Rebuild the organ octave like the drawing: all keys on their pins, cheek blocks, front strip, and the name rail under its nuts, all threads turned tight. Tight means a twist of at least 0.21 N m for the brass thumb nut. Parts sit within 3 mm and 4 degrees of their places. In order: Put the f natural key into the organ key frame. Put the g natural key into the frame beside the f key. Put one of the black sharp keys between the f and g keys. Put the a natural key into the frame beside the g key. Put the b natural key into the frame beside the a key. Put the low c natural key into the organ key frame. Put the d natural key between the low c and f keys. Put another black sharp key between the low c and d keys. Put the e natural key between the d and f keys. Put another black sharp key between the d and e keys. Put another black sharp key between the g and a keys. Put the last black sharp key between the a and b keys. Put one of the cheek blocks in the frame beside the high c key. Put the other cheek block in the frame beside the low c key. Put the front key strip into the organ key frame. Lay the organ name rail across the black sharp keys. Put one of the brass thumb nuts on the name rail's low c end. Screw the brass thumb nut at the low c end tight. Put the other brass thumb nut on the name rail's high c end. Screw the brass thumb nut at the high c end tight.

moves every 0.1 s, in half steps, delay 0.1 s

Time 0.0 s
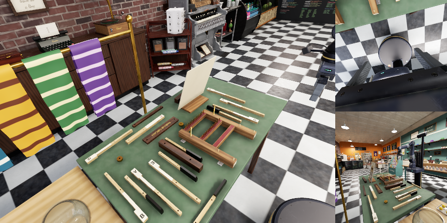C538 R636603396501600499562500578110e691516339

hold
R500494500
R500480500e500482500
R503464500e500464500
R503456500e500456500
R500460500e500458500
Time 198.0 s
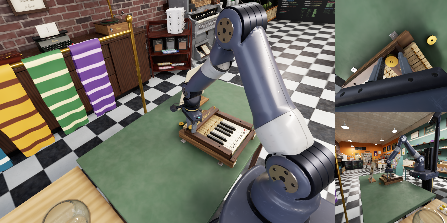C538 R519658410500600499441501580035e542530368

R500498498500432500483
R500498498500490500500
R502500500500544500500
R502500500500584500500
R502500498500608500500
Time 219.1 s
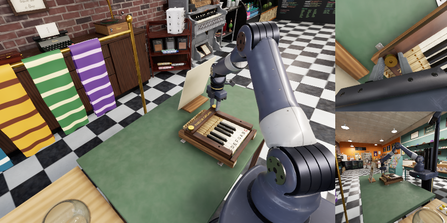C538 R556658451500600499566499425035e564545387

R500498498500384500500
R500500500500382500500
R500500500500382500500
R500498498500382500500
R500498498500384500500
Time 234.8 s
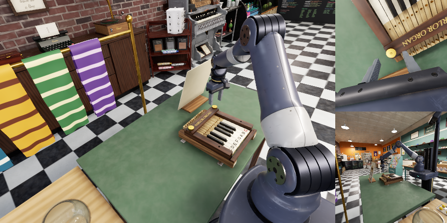C538 R556641451500600499416499445066e564535380

R502398498
R500416498
R500444498500500500500
R500466498
R500484498
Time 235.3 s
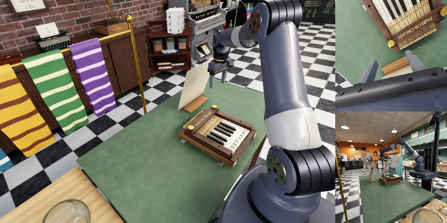C538 R556619451500600499416500445070e565529373

R500494500
hold
hold
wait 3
R500500496
hold
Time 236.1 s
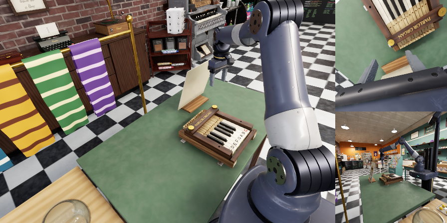C538 R556618451500600499416499445070e565529373

hold
hold
hold
hold
hold
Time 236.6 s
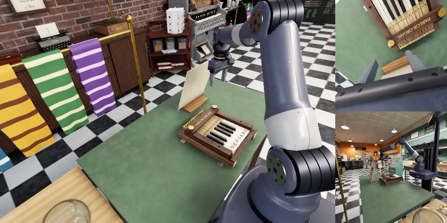C538 R556618451500600499416499445070e565529373

hold
hold
hold
hold
hold
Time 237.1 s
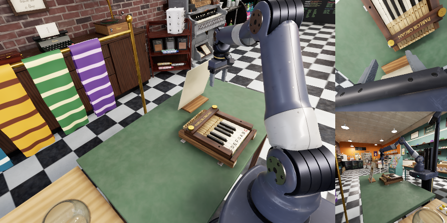C538 R556618451500600499416499445070e565529373

done
